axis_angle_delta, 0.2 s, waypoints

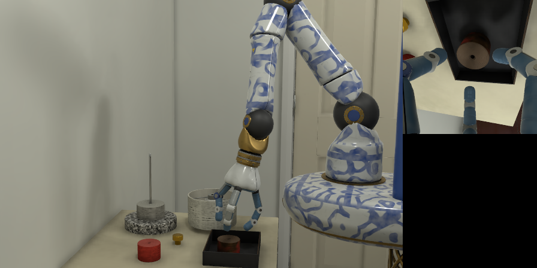R 333 179 84, 21 14 -97, -88 46 -13, 68, tips 0 -42 146, 36 21 146, -37 21 146. Base. Camera -10 1356 489, 33 -93 -15, -94 -34 0

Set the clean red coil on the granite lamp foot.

position: 1.4 0.7 1.3; rotation: -0.06 0.96 0.28 0.2; gripper: 7.5; thumb: 0.0 -0.4 0.0; index: 0.3 0.1 0.0; middle: -0.2 0.1 0.0
